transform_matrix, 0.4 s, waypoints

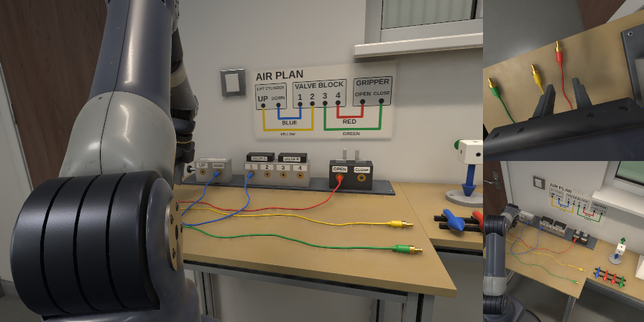R 572 257 55, 1 26 -97, 100 -3 0, 33. Camera -122 -190 318, 91 31 -25, 31 -95 -6
matrix: 0.030 0.999 0.010 0.572 0.966 -0.032 0.257 0.257 0.257 0.002 -0.966 0.055; gripper: 0.033

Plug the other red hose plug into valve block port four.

matrix: 0.207 0.977 0.057 0.576 0.943 -0.215 0.253 0.315 0.259 0.001 -0.966 0.054
